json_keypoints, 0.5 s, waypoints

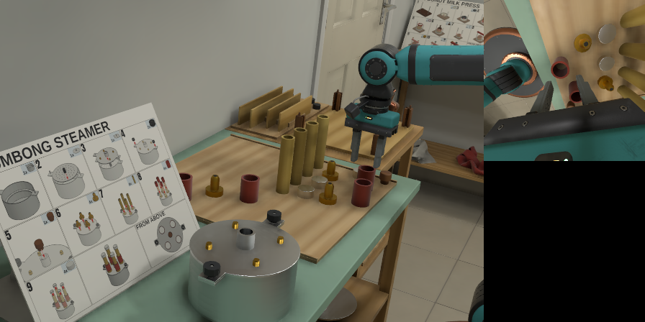R 425 43 936, 0 2 -100, 100 -3 0, 45. Camera -23 1442 1514, 45 -81 -39, -86 -51 7
{"arm": {"points": [425.6, 40.5, 1055.9, 392.8, 43.6, 936.0, 457.8, 41.7, 935.8]}}

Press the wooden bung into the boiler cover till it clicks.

{"arm": {"points": [413.2, -84.6, 1029.1, 380.8, -84.6, 909.1, 445.9, -84.7, 909.2]}}
